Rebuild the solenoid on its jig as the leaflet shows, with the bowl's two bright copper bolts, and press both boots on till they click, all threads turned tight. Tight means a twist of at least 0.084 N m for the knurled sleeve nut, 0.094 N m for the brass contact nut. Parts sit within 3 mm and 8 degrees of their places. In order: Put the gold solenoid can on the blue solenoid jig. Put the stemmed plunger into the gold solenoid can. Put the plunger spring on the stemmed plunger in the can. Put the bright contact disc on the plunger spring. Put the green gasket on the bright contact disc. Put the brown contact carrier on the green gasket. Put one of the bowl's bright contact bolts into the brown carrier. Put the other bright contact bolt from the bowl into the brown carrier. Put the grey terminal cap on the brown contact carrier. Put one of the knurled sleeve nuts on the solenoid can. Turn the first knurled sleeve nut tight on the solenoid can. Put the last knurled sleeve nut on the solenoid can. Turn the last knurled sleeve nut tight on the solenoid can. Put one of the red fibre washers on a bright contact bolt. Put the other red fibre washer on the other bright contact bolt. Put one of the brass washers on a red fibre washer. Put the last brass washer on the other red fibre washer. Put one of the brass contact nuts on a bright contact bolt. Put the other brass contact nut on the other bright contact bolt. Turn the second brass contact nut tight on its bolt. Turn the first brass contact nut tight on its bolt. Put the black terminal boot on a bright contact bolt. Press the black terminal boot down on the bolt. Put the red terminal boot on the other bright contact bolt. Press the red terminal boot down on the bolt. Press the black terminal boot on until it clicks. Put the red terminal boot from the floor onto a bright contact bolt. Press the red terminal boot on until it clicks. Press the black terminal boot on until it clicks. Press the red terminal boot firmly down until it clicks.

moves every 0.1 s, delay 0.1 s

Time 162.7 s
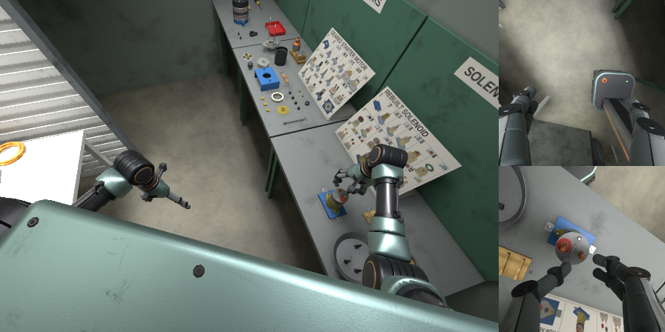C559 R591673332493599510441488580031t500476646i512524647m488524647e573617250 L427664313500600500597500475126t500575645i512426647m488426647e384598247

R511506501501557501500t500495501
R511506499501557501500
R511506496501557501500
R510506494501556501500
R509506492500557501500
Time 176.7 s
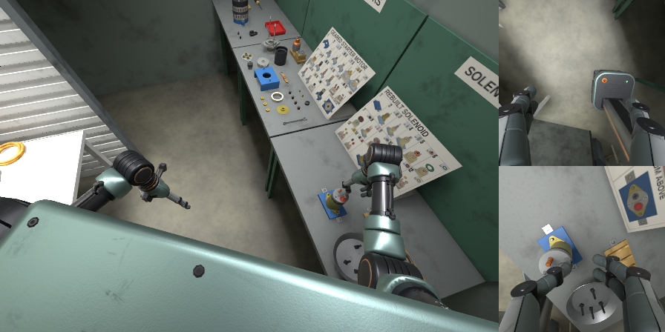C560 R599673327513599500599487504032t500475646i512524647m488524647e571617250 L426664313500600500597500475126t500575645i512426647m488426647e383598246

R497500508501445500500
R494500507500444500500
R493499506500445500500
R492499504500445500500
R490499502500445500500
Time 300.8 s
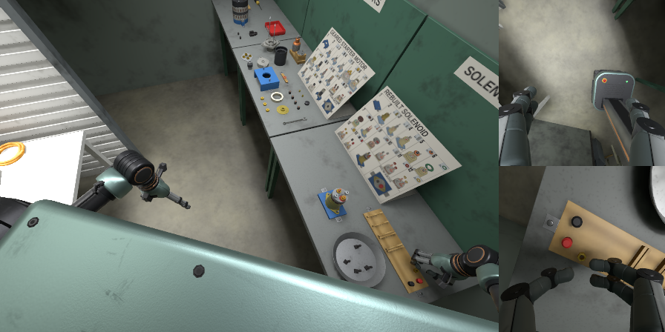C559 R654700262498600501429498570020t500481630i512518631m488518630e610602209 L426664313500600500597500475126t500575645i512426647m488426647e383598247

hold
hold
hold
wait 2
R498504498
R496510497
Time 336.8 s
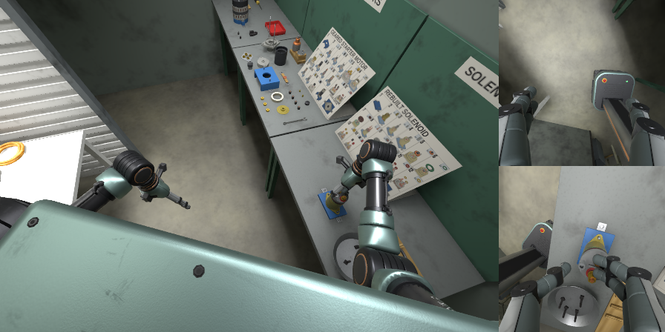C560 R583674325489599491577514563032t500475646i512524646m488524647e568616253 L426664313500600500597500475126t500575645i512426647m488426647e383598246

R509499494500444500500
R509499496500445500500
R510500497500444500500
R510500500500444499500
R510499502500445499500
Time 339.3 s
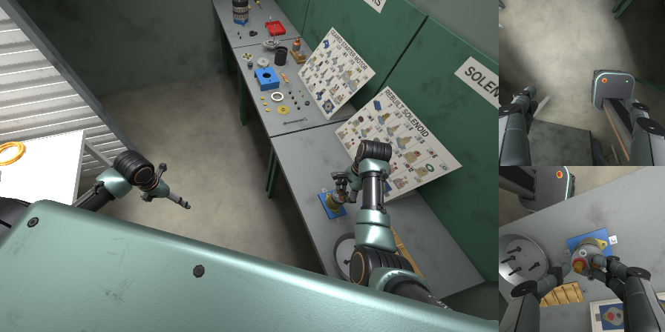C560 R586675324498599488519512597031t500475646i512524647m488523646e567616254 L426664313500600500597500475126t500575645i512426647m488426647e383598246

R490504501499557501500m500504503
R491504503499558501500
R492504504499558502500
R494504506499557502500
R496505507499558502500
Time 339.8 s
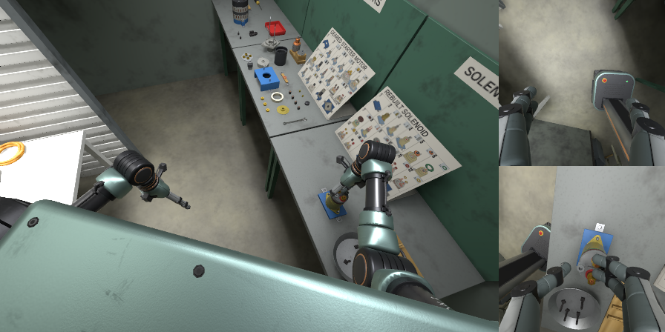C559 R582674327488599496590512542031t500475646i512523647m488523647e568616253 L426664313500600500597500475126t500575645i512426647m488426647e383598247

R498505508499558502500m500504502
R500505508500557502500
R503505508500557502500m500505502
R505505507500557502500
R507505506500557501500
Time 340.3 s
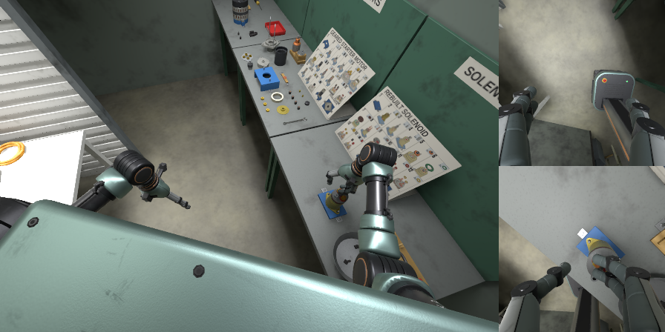C559 R583674333490599510575514435031t500475646i512523647m488523647e568617251 L426664313500600500597500475126t500575645i512426647m488426647e383598247

R509505504500558501500
R508503502500547501500
R504500500501525501500
R502498499
hold
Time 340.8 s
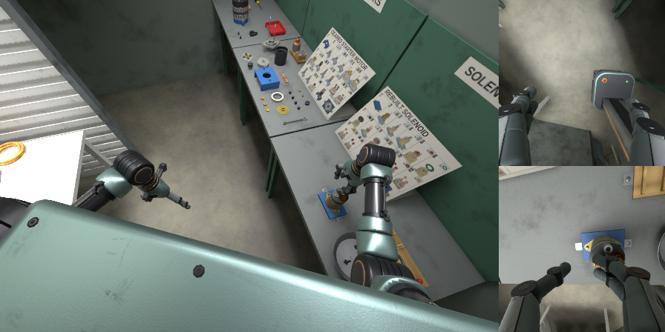C560 R586674335497599514521514403032t500475646i512523647m488525648e567618249 L426664313500600500597500475126t500575645i512426647m488426647e383598246

R500499497m500502500
hold
Rm500501500
R499499499500490500500m500498499
R495500497500467500500m500497499
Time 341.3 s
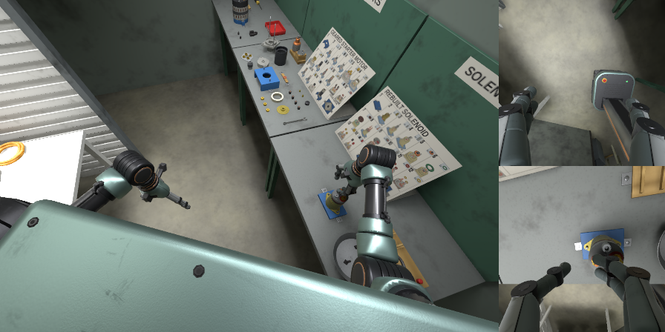C560 R585674334496599514526514405033t500475646i512523647m488527648e567618249 L426664313500600500597500475126t500575645i512426647m488426647e383597246

R493500495500450500500m500497499
R493499493500446500500
R494499492500444500500
R496499490500444500500
R498499489500444500500
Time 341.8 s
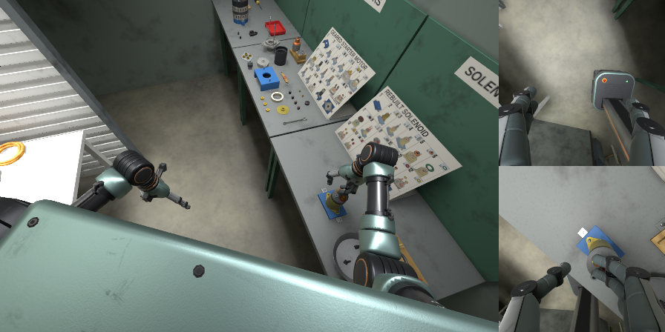C560 R582674331487599506591514462031t500475646i512523647m488524647e568617250 L426664313500600500597500475126t500575645i512426647m488426647e383598246

R500499489500445500500
R501500490500445500500
R504500490500445500500
R506499490500444500500
R507499492500445500500
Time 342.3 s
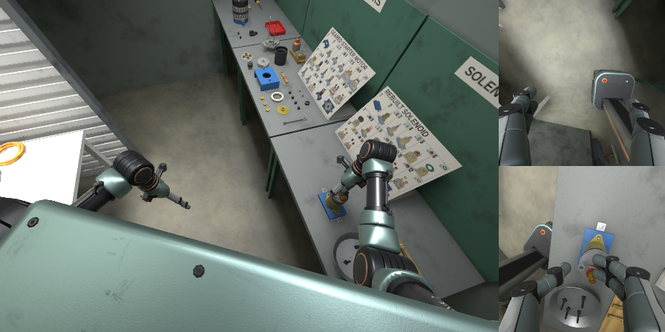C560 R583674325490599490572514568031t500475646i512523647m488524647e568616253 L426664313500600500597500475126t500575645i512426647m488426647e383598246

R508499493500444500500
R509499496501445500500
R510499498500444500500
R510500499500445500500
R510500501500445500500
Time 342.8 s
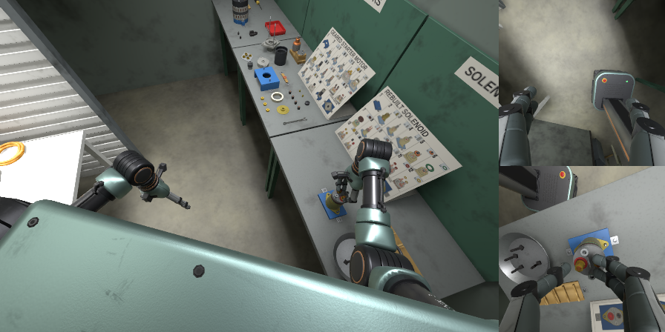C560 R588674323503599486477514596031t500475646i512523647m488524647e567616254 L426664313500600500597500475126t500575645i512426647m488426647e383598246

R510499503500443500500
R508499505500444500500
R506499507501444500500
R504499508501444500500
R503500508500444500500
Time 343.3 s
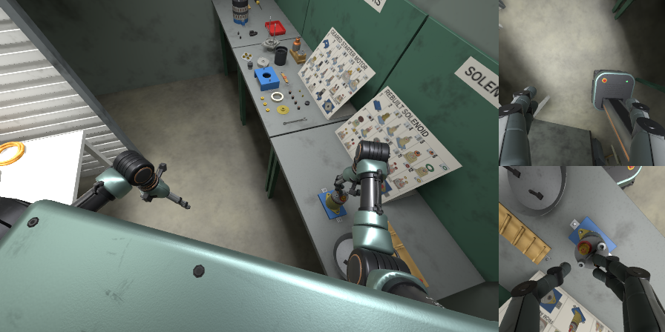C560 R592674327513599496405513528031t500475646i512523647m488524647e565617252 L426664313500600500597500475126t500575645i512426647m488426647e383598246

R501500509500444499500
R500501508501452499500
R499504503501474500500
R501505498500501500500
R502504493499530500500
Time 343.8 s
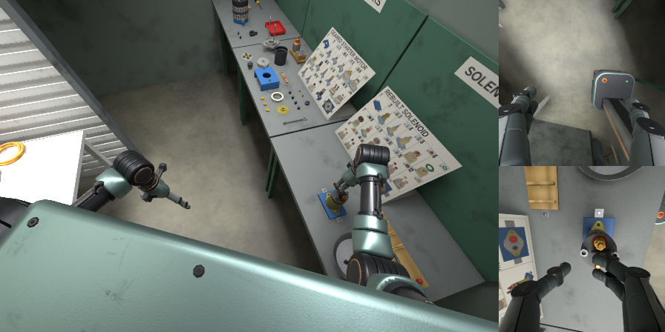C560 R592675331513599505406514468030t500475646i512523647m488522646e565618251 L426664313500600500597500475126t500575645i512426647m488426647e383598246

R502503489499549500500i500501500
R500502488500555500500
R498502488500557500500
R496502488500558500500i500503501m500501501
R494502489499558500500
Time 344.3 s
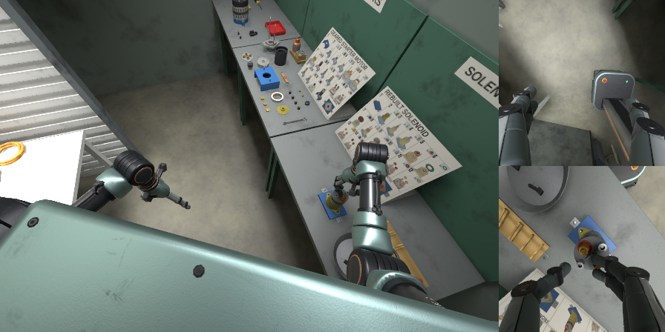C560 R592675326511599492421513560030t500475646i512522646m488523646e565617253 L426664313500600500597500475126t500575645i512426647m488426647e383598246

R492502491499558501500i500504501m500502501
R491502493499556501500
R490502495499556500500
R490502497499558500500i500504501
R490502500499558501500
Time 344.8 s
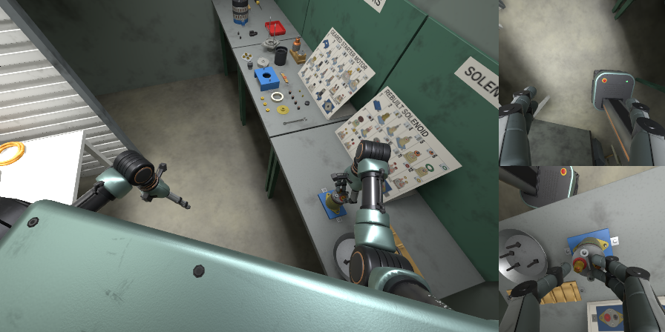C560 R586675323498599487514513598031t500475646i512522646m488523646e567616254 L426664313500600500597500475126t500575645i512426647m488426647e383598246

R490502502499557501500i500504501
R491502504499558501500i500505501
R493502506499557501500
R495502507499557501500
R497502508500556501500
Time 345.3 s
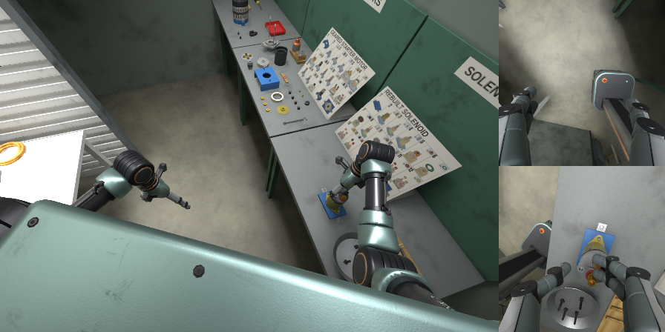C559 R582675327487599495592514536031t500475646i512523647m488524647e569616253 L426664313500600500597500475126t500575645i512426647m488426647e383598247

R499502509500557501500
R501503509500557501500
R504503508499556501500
R506503507499557501500
R508503506500557501500
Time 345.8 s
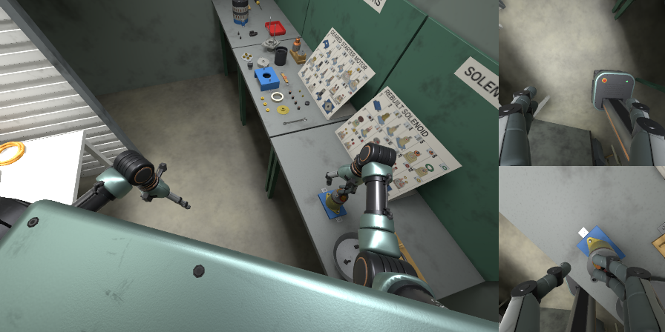C559 R583675333489599509577514438031t500475646i512523646m488524647e569617251 L426664313500600500597500475126t500575645i512426647m488426647e383598247

R509503504500557500500
R509502502500549500500
R506498499500529501500
R503495498m500500501
R501495498
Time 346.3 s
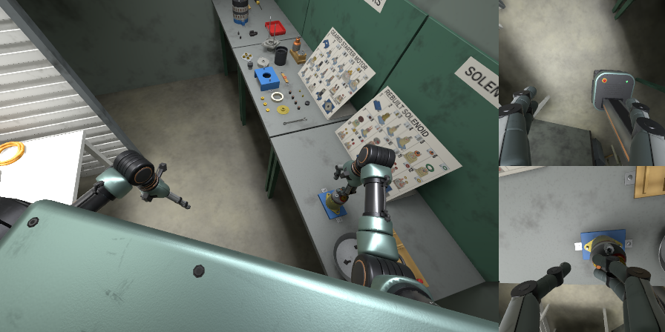C560 R586675334496599513522514403033t500475646i512524647m488526647e567618249 L426664313500600500597500475126t500575645i512426647m488426647e383598246

Rm500498500
Rm500498499
Ri500498499
R499500498500494500500i500497499
R496500497501473499500
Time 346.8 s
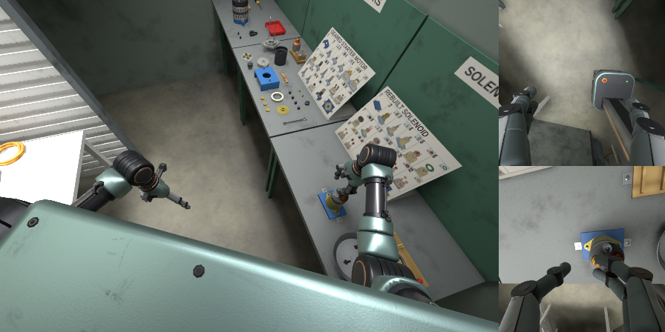C560 R586674334496599513525514404032t500475646i512526647m488523647e567618249 L426664313500600500597500475126t500575645i512426647m488426647e383598246

R493499495501453499500i500498500
R492499494500445500500
R493499492500444500500
R495499490500444500500
R498499489500443500500
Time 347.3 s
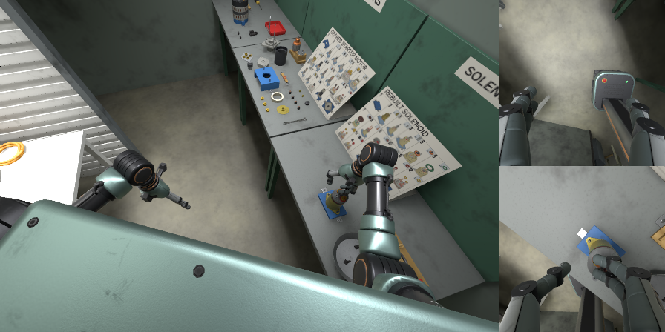C560 R582674331488599506589514457031t500475646i512524647m488523647e568617250 L426664313500600500597500475126t500575645i512426647m488426647e383598246

R500499490500445500500
R501499489500445500500
R503499489500444500500
R505499490500444499500
R507499492500444499500
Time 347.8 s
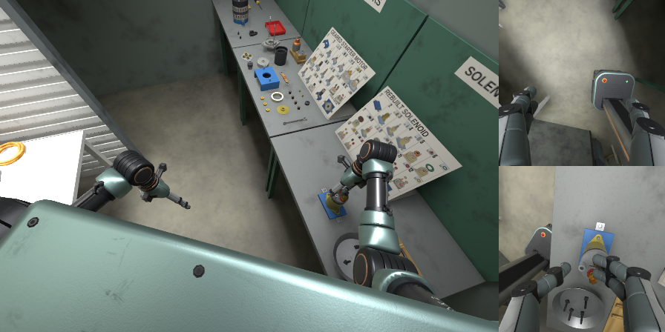C560 R583674325490599491575513565031t500475646i512524647m488523647e568616253 L426664313500600500597500475126t500575645i512426647m488426647e383598246

R508500494500444500500
R509500496500444500500
R510499497500444500500
R510499499500445500500
R510499501500444500500
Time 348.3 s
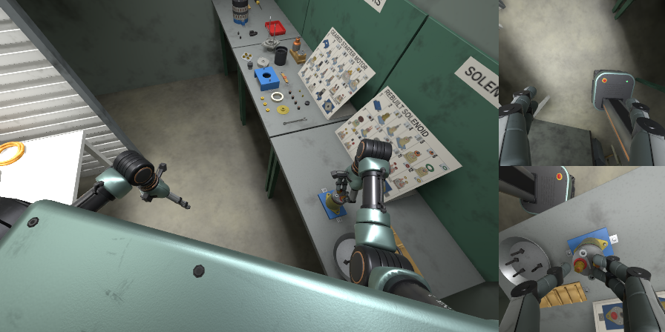C560 R588674323503599487482514597031t500475646i512524647m488523647e566616254 L426664313500600500597500475126t500575645i512426647m488426647e383598246

R509499503500443499500
R508499504500445499500
R507499506500444500500
R505499508500445500500
R503500508500445499500
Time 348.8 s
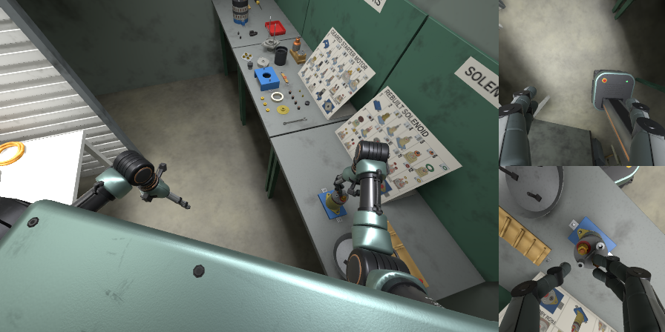C560 R592674327513599496406514531031t500475646i512524647m488523647e565617252 L426664313500600500597500475126t500575645i512426647m488426647e383598246

R501500508500444499500
R500500508500451500500
R500503504500471500500
R500506499500496500500
R501505494500524500500
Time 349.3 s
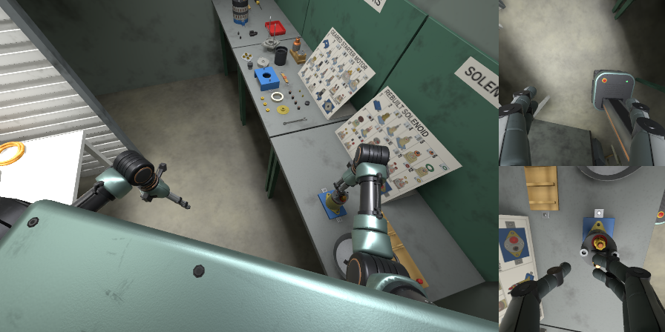C560 R592675331513599505407514465031t500475646i512522646m488523646e565618251 L426664313500600500597500475126t500575645i512426647m488426647e383598246

R502504490500546500500
R500503488500555501500i500504501
R498502488500557501500i500505502
R496502488500557500500i500506502
R494502489499557500500i500507502
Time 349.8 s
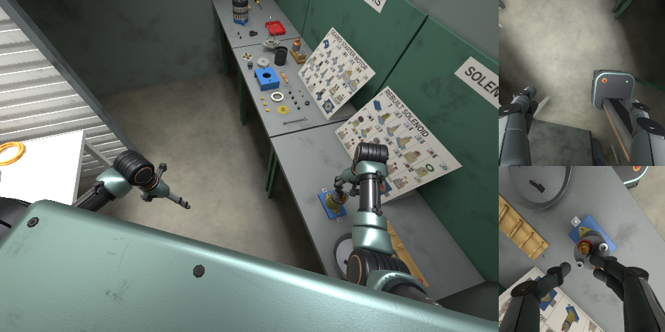C560 R592675326512599493419513557030t500475646i512519645m488525646e565617253 L426664313500600500597500475126t500575645i512426647m488426647e383598246

R492503491499557501500i500509502
R490503493499557501500i500510503
R489503495500557500500i500511503
R488502498500557500500i500512503
R491500499499543501500i500513503m500498500
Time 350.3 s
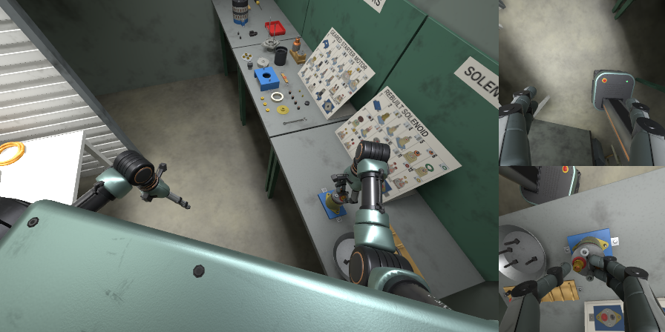C559 R587676324501599487500513599030t500475646i512519645m488526647e567616254 L426664313500600500597500475126t500575645i512426647m488426647e383598247

R496496499499520501500m500496500
R499495499i500513503
R499496499i500511502m500493499
Ri500508502
R500499498i500498499m500496499
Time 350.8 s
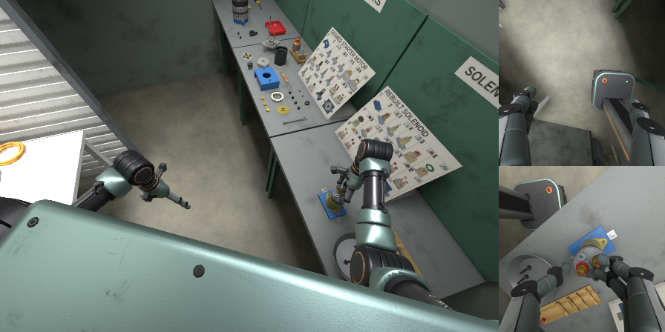C560 R585674323497599487527513595035t500475646i512532648m488523647e567616254 L426664313500600500597500475126t500575645i512426647m488426647e383598246

Ri500493498
R504499499500486500500i500492499m500501500
R508497499500464500500i500495499m500502500
R509497500500451500500
R510498501499446500500
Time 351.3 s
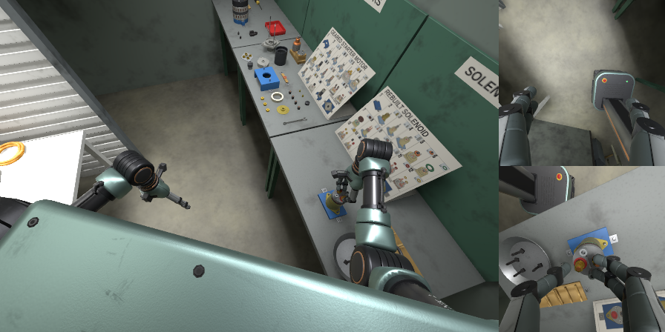C560 R588673323502599487482513597031t500475646i512524647m488523647e566616254 L426664313500600500597500475126t500575645i512426647m488426647e383598246

R508498503499447500500
R505497506498447499500
R502497507497446498500
R500497508497447498500
R498497507497447497500
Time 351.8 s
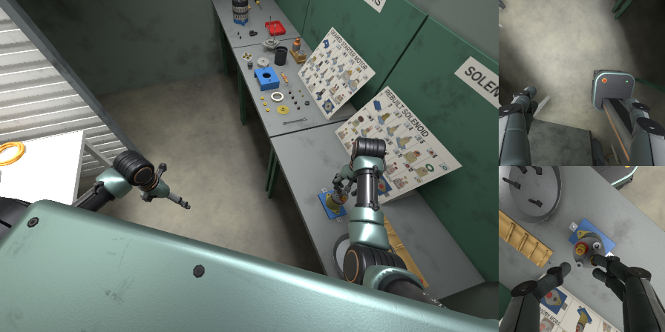C560 R591672327516598492408518536031t500475646i512524647m488523647e563616255 L426664313500600500597500475126t500575645i512426647m488426647e383598246

R497497505498447496500
R496497502499447496500
R495497500499447496500
R496498499500461497500
R499499499500482498500
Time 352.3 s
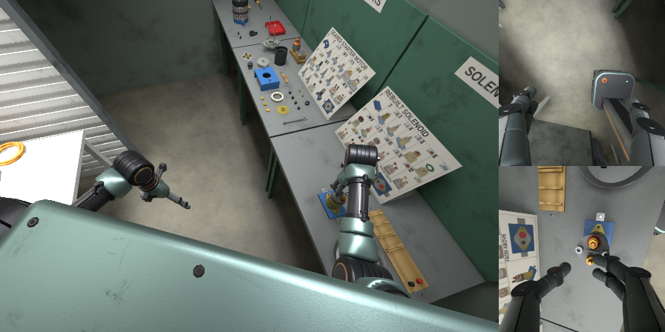C560 R588671330523597509418524449031t500475646i512524647m488523647e557619247 L426664313500600500597500475126t500575645i512426647m488426647e383598246

hold
hold
hold
R500499499
hold
hold
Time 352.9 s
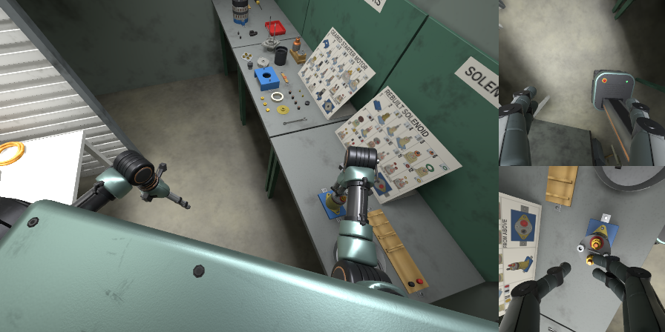C560 R588671330523597509420525446031t500475646i512524647m488523647e556619247 L426664313500600500597500475126t500575645i512426647m488426647e383598246

hold
R504500499501519501500
R507500500501538501500
R508499498500546500500
R507499496500543500500
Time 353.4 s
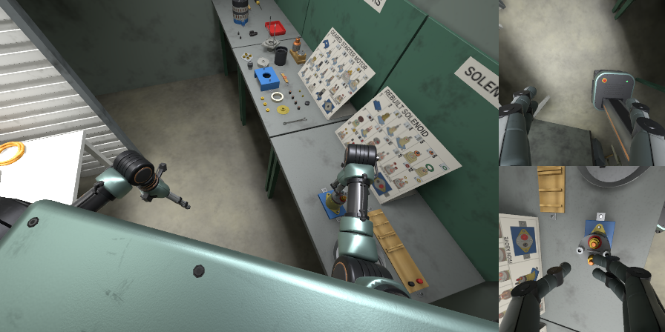C560 R590671330525597501406524478031t500475646i512524647m488523647e558617253 L426664313500600500597500475126t500575645i512426647m488426647e383598246

R506501496500527500500
R504503497500509500500
R503505497
R503505498
R502506499
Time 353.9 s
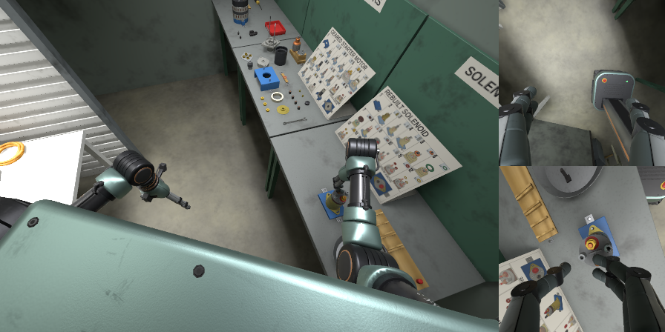C560 R592673328524597493404525510031t500475646i512524647m488523647e560616255 L426664313500600500597500475126t500575645i512426647m488426647e383597246

R500507500
R498507500
R497508499m500502501
hold
Ri500504502m500506503
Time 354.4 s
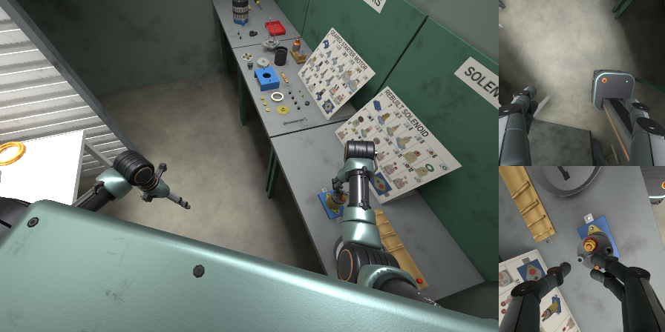C559 R592676329524597493404525510027t500475646i512520645m488518645e561616256 L427665313500600500597500475126t500575645i512426647m488426647e384598247

Ri500506503m500508503
Ri500507503m500510504
R501506498500502500500i500508503m500511504
R500506496500514500500i500508503m500512504
R499507495499528500500i500509503m500512504
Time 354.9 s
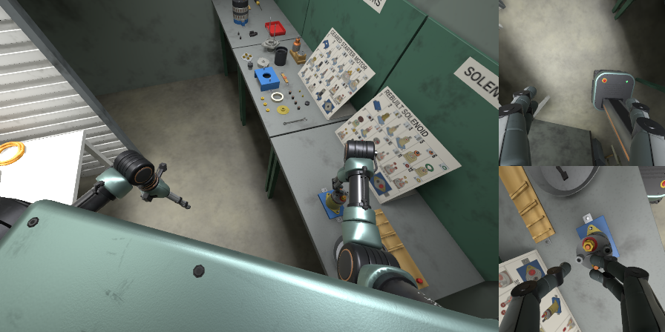C559 R592675329523597493404524514027t500475646i512520646m488519645e561616256 L427664313500600500597500475126t500575645i512426647m488426647e384598247

R498507494499534500500m500513503
R498507494499535500500i500511503m500514504
R497507494499535500500i500512503m500515504
R497507495499535500500i500513503m500516504
R496507495499535501500i500514503m500517504
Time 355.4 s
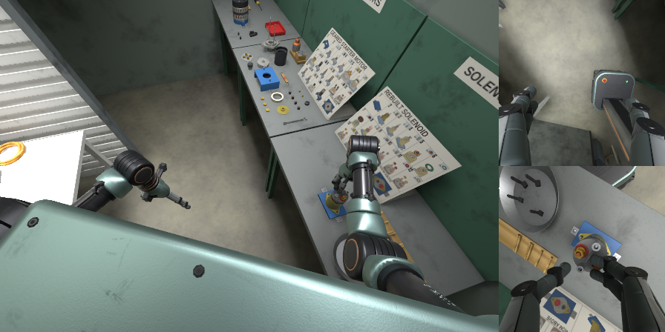C559 R591675326513597479434524571027t500475646i512519646m488519645e565613262 L426664313500600500597500475126t500575645i512426647m488426647e384598247

R495507496499534501500m500518504
R497507497499522500500i500515503m500518504
Rm500519504
Ri500516502m500519504
Ri500516502m500519504
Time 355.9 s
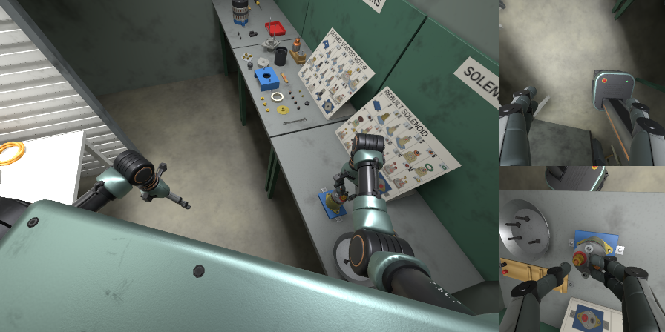C559 R590675325506597476459524588029t500475646i512521646m488521646e567612263 L426664313500600500597500475126t500575645i512426647m488426647e384598247

R499507500i500517502m500520504
R499503499m500520504
R500499498i500517502m500520504
R499496500m500519504
R497493503
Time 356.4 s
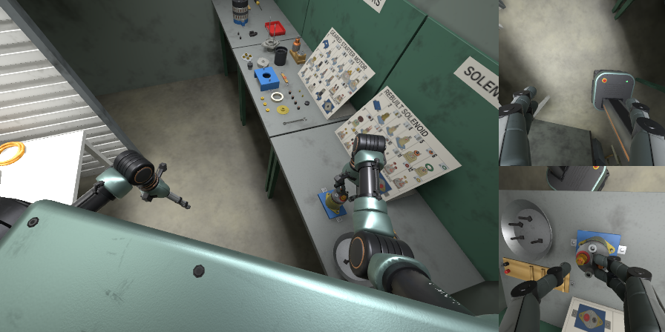C559 R590674324506597476459525588035t500475646i512527647m488527647e567613262 L426664313500600500597500475126t500575645i512426647m488426647e383598247

R494492509i500509501m500513502
R494492511i500495500m500495499
R497494506i500488498m500486497
Ri500488498m500486497
Rm500490498
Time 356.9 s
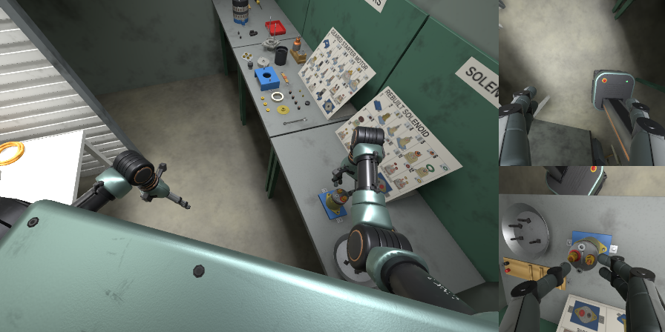C560 R588671327505597475460525588036t500475646i512527647m488529648e566611264 L426664312500600500597500475126t500575645i512426647m488426647e383597246

hold
R500500499
hold
hold
R500500500
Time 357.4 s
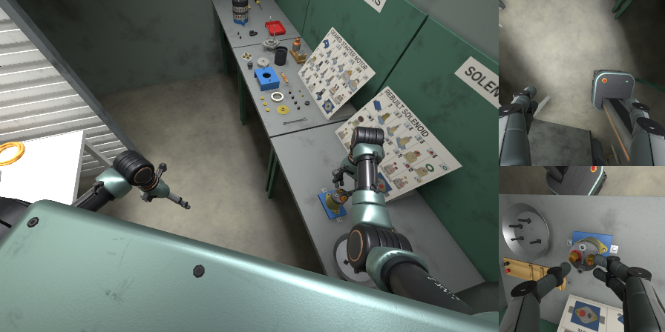C560 R587671327505597475460525588032t500475646i512524646m488524647e566611264 L426664312500600500597500475126t500575645i512426647m488426647e383597246

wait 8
R501499498
hold
hold
hold
R502499498500477500500
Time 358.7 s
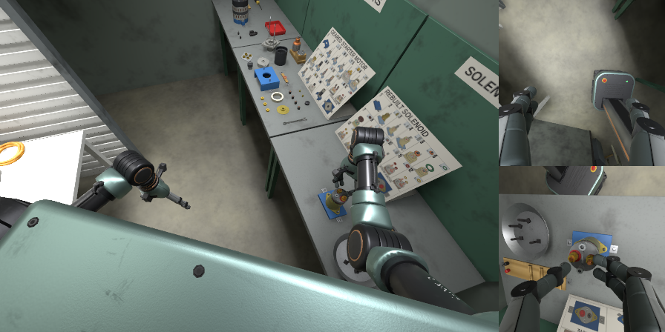C560 R588671327505597475460525588032t500475646i512524646m488524647e566611264 L426664313500600500597500475126t500575645i512426647m488426647e383597246

R505498497501454500500
R505499498501446500500
R506499500500445499500
R505499503500445499500
R505500504500449499500
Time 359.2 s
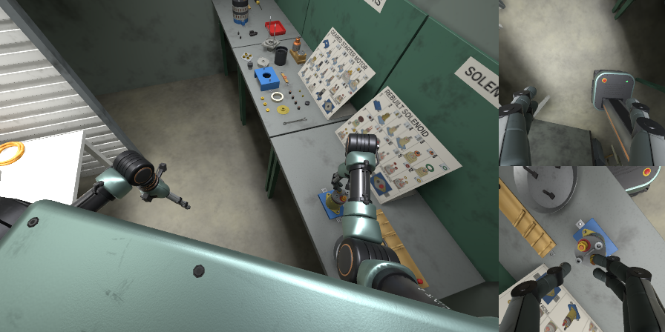C560 R591671328523597491405524518032t500475646i512524646m488524647e560616256 L426664313500600500597500475126t500575645i512426647m488426647e383597246

R505502502500467500500
R504503500500489500500
R504504500
R503506500
R501506499
